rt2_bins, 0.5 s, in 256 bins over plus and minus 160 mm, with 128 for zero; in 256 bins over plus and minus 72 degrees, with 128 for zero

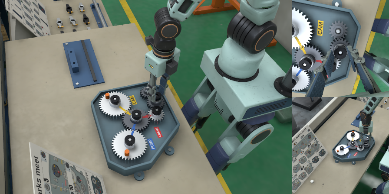R 299 -32 101, 0 0 -100, -91 -41 1, 37. Base. Camera 605 551 828, -27 -60 -75, -94 34 7

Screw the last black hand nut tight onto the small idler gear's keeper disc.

0 128 128 128 128 128 128 221 128 128 128
